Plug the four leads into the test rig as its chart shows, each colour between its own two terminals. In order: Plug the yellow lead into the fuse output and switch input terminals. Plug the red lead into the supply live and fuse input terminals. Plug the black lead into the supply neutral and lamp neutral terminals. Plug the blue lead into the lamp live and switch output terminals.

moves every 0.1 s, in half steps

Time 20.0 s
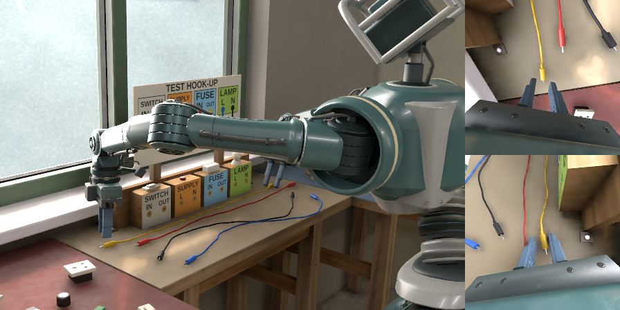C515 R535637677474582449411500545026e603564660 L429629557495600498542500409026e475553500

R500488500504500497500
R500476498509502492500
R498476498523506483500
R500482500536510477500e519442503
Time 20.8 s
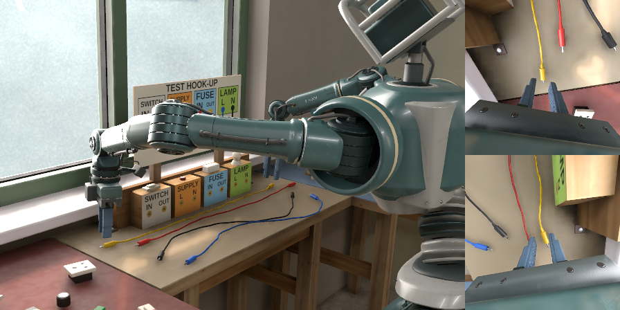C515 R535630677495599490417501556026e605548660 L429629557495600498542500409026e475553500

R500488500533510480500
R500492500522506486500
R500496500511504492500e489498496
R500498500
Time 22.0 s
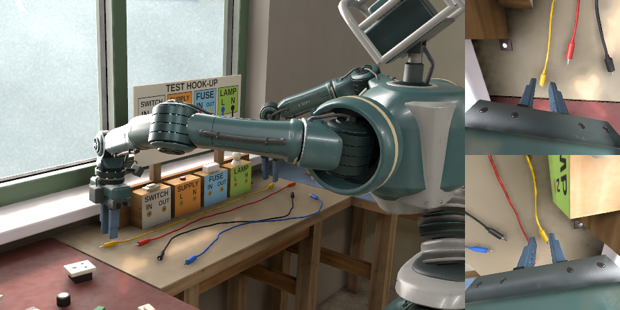C515 R535633677507599508420500560026e600548658 L432631559496600496566500425026e475553501

R498538500 L507540505500488498500
R500528500 L503536504
R500516500 L500524502
R500510500 L500514500
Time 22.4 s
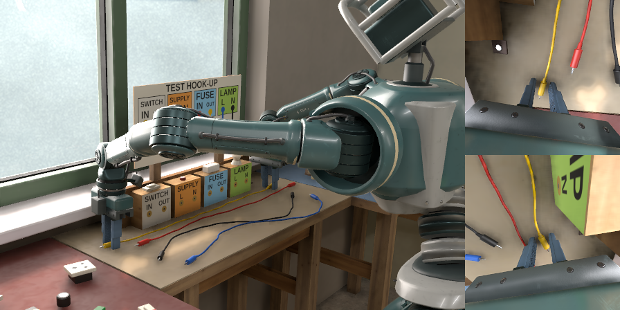C515 R535638677506599508420500560026e598552658 L432637559496600497568500427026e475556504

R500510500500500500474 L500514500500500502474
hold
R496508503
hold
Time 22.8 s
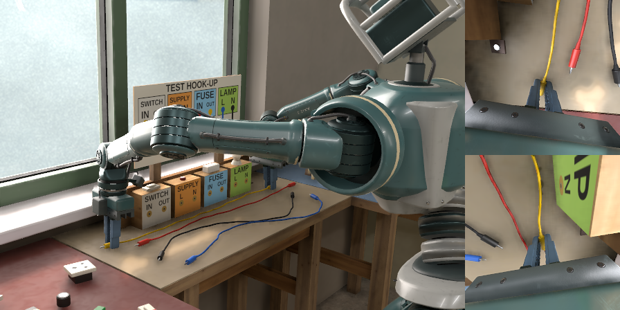C515 R535638677507599508420500560010e598552658 L433637559496600496568500427010e475556504

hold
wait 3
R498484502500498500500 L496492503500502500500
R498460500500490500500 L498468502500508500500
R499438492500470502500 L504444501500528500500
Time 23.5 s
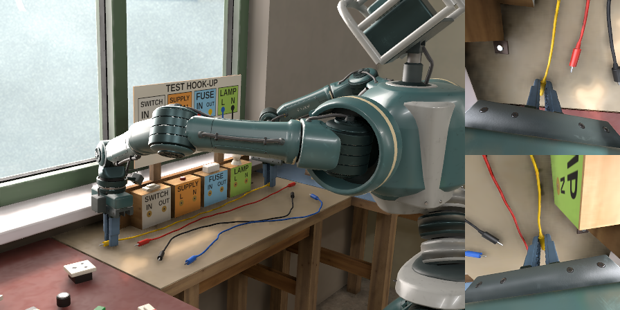C515 R535634677506599509418500557011e599550658 L432634560496600496566500425010e475554503

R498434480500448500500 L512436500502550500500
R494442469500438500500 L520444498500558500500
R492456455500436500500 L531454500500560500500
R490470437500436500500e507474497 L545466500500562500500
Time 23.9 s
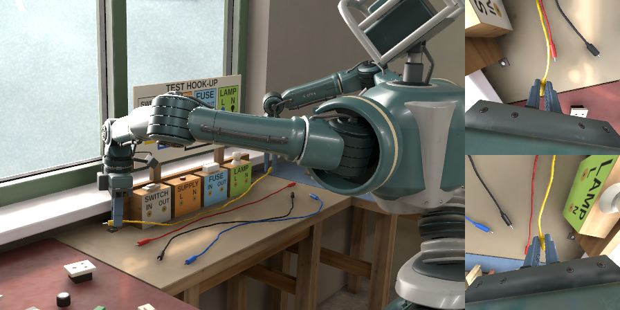C515 R534621669501599511401499511010e605542658 L438621559495600499525500403010e475547495

R486480425500438498500 L557476500500562500500e504480467
R475488421500436498500 L564486506500562500500e504482477
R468496425500436500500 L564494515500560500500
R459504430500436500500 L556506530500560500500
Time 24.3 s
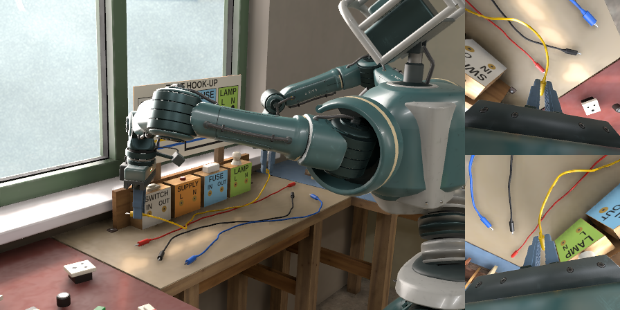C515 R529619654497599510405500469010e602540657 L450619561494600501483500401010e476545491

R450512440500438500500 L545514543500560500500
R445524455500440500500 L528524550500558498500
R446532471500442500500 L511532549502554498500
R455532488500460500500 L499534539502536500500
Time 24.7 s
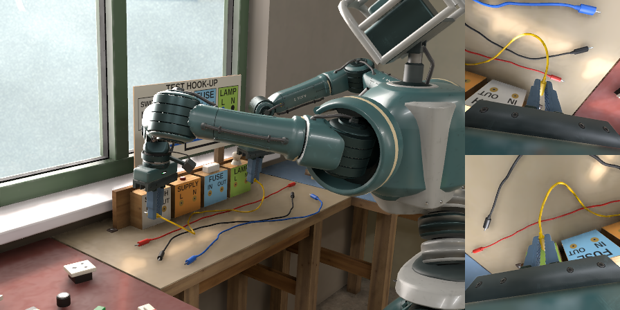C515 R518623644493599508429500430010e591544654 L457624571496600503443500418010e475548499

R469526498500480500500 L495526527500518502500
R482516501 L497516515
R492508501500498502500 L497508507500502500500
L498502502
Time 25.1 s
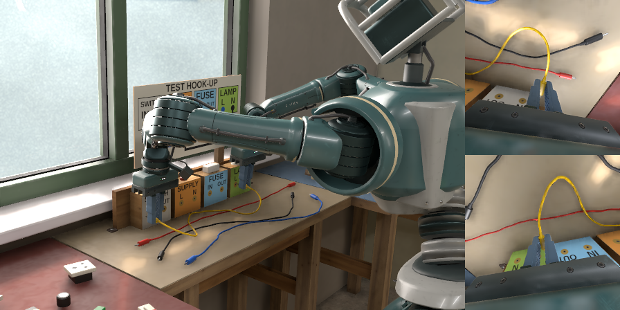C515 R513627643492599507436500423010e587548652 L456628575496600503436500423010e475550503

hold
hold
R500500500
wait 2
R487506484 L511506516
